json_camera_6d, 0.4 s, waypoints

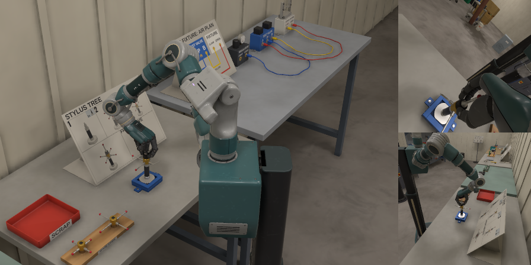R -198 75 2052, 1 84 54, 93 19 -32, 16, tips 15 32 124, 23 62 125, 6 64 125, -10 43 56, -22 42 51. Base. Camera 1314, 1 -84 -54
{"arm": {"position": [-0.198, 0.075, 2.052], "rotation": [0.371, -0.504, 0.780, 0.929, 0.193, -0.317], "gripper": 0.016, "thumb": [0.015, 0.032, 0.124], "index": [0.023, 0.062, 0.125], "middle": [0.006, 0.064, 0.125], "ring": [-0.010, 0.043, 0.056], "little": [-0.022, 0.042, 0.051]}, "base": [0.000, 0.000, 0.000]}

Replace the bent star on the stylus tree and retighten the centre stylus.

{"arm": {"position": [-0.198, 0.075, 2.050], "rotation": [-0.366, -0.502, 0.783, 0.930, -0.207, 0.302], "gripper": 0.014, "thumb": [0.015, 0.031, 0.124], "index": [0.023, 0.063, 0.125], "middle": [0.006, 0.064, 0.124], "ring": [-0.010, 0.042, 0.056], "little": [-0.022, 0.042, 0.051]}, "base": [0.000, 0.000, 0.000]}
